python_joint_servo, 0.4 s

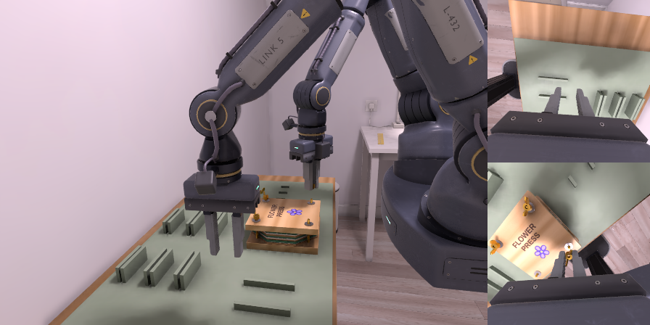R joints -35 35 -10 121 -21 36 -97, 347 -61 947, -1 0 -100, -61 -79 1, 12. L joints -12 33 -30 100 -5 46 -99, 463 299 962, -1 0 -100, 100 1 -1, 29. Torso joints 573. Base. Camera 299 776 1252, 25 -93 -28, -97 -24 -5
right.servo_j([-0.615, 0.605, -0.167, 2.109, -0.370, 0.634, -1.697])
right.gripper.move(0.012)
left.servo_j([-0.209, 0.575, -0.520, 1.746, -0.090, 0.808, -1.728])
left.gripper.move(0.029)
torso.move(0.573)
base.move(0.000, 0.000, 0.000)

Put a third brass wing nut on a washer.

right.servo_j([-0.612, 0.619, -0.170, 2.111, -0.373, 0.615, -1.692])
right.gripper.move(0.000)
left.servo_j([-0.211, 0.578, -0.521, 1.744, -0.089, 0.808, -1.726])
